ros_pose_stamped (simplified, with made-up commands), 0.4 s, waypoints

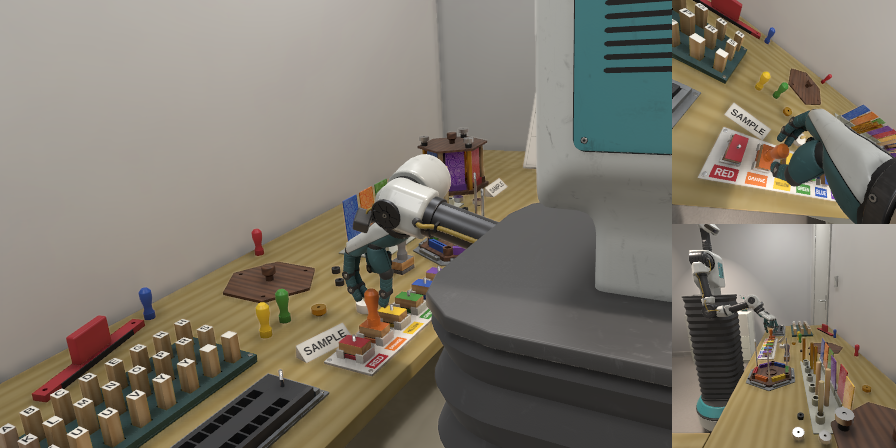R 460 -289 84, 0 0 -100, 98 -22 0, 32, tips 15 23 125, 23 70 125, 6 71 126, -10 40 65, -21 39 59. Base. Camera -100 548 546, 56 -76 -32, -82 -56 -10
pose: {position: {x: 0.4604, y: -0.2887, z: 0.0837}, orientation: {x: 0.780, y: 0.626, z: -0.003, w: 0.001}}
gripper: {position: 0.0323}
thumb: {thumb_x: 0.0148, thumb_y: 0.0231, thumb_z: 0.1246}
index: {index_x: 0.0235, index_y: 0.0703, index_z: 0.1250}
middle: {middle_x: 0.0059, middle_y: 0.0706, middle_z: 0.1256}
ring: {ring_x: -0.0097, ring_y: 0.0401, ring_z: 0.0653}
little: {little_x: -0.0215, little_y: 0.0391, little_z: 0.0588}
base: {forward: 0.0000, left: 0.0000, turn_left: 0.000}

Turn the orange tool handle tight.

pose: {position: {x: 0.4610, y: -0.2883, z: 0.0842}, orientation: {x: 0.449, y: 0.893, z: 0.000, w: -0.001}}
gripper: {position: 0.0325}
thumb: {thumb_x: 0.0150, thumb_y: 0.0232, thumb_z: 0.1246}
index: {index_x: 0.0234, index_y: 0.0702, index_z: 0.1250}
middle: {middle_x: 0.0059, middle_y: 0.0711, middle_z: 0.1257}
ring: {ring_x: -0.0097, ring_y: 0.0402, ring_z: 0.0658}
little: {little_x: -0.0213, little_y: 0.0391, little_z: 0.0589}
base: {forward: 0.0000, left: 0.0001, turn_left: 0.000}
